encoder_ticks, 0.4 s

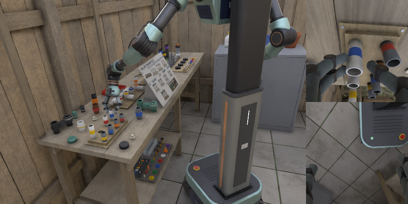R joints -40 0 92 0 -52 -90, 119 -235 750, 0 0 -100, 0 100 0, 126, tips 0 -75 146, 12 74 147, -12 74 147. L joints -14 47 65 32 -73 34, 219 657 863, -30 28 -91, -69 -72 0, 30, tips 0 25 145, 12 -22 147, -12 -22 147. Torso joints 918. Base. Camera -944 830 1451, 84 -32 -43, -39 -92 -8
1595,2046,3093,2047,1457,1022,126,0,-75,146,12,74,147,-12,74,147,1893,2584,2787,2416,1221,2440,30,0,25,145,12,-22,147,-12,-22,147,918,0,0,2048

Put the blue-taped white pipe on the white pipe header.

1595,2046,3093,2047,1457,1022,126,0,-75,146,12,74,147,-12,74,147,1896,2580,2782,2412,1224,2438,16,0,18,145,12,-14,147,-12,-14,147,918,0,0,2048
